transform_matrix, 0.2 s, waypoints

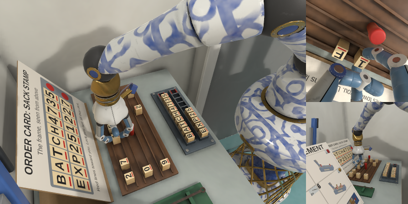R 571 -143 41, 1 -1 -100, 4 100 -1, 29, tips 0 29 102, 17 9 147, -17 9 147. Base. Camera 627 233 568, -29 -62 -73, -91 42 1
matrix: -0.999 0.037 0.008 0.571 0.037 0.999 -0.007 -0.143 -0.008 -0.006 -1.000 0.041; gripper: 0.029; thumb: 0.000 0.029 0.102; index: 0.017 0.009 0.147; middle: -0.017 0.009 0.147
base: 0.000 0.000 0.000

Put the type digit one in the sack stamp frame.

matrix: -0.999 0.045 0.003 0.567 0.045 0.999 -0.014 -0.144 -0.004 -0.014 -1.000 0.085; gripper: 0.015; thumb: 0.000 0.028 0.102; index: 0.010 0.008 0.144; middle: -0.010 0.008 0.144
